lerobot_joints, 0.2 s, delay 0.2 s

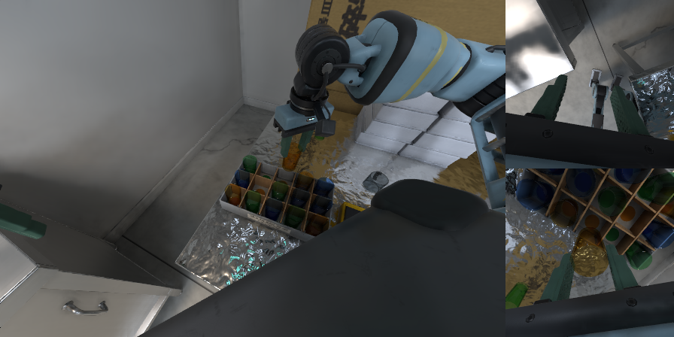R joints 131 59 -90 122 -82 94 67, 434 -259 166, 1 1 -100, 5 100 1, 42. L joints 127 57 -74 122 104 -107 69, 419 257 221, -1 1 -100, 2 -100 -1, 57. Torso joints 340. Base. Head -26 52. Camera 204 -32 474, 56 -27 -79, -43 -90 0
{"right_j1.pos": 131.2, "right_j2.pos": 58.9, "right_j3.pos": -89.6, "right_j4.pos": 122.4, "right_j5.pos": -81.7, "right_j6.pos": 94.0, "right_j7.pos": 66.7, "right_grip.pos": 38, "left_j1.pos": 127.0, "left_j2.pos": 56.7, "left_j3.pos": -74.0, "left_j4.pos": 121.6, "left_j5.pos": 103.8, "left_j6.pos": -106.6, "left_j7.pos": 68.7, "left_grip.pos": 52, "t1.pos": 340.4, "forward.pos": 0.0, "left.pos": 0.0, "turn_left.pos": 0.0, "pan.pos": -25.7, "tilt.pos": 51.8}

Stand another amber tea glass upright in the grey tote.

{"right_j1.pos": 130.5, "right_j2.pos": 58.0, "right_j3.pos": -89.7, "right_j4.pos": 123.1, "right_j5.pos": -82.2, "right_j6.pos": 93.2, "right_j7.pos": 68.3, "right_grip.pos": 30, "left_j1.pos": 126.9, "left_j2.pos": 56.7, "left_j3.pos": -74.0, "left_j4.pos": 121.6, "left_j5.pos": 103.8, "left_j6.pos": -106.6, "left_j7.pos": 68.7, "left_grip.pos": 52, "t1.pos": 340.4, "forward.pos": 0.0, "left.pos": 0.0, "turn_left.pos": 0.0, "pan.pos": -25.7, "tilt.pos": 51.8}
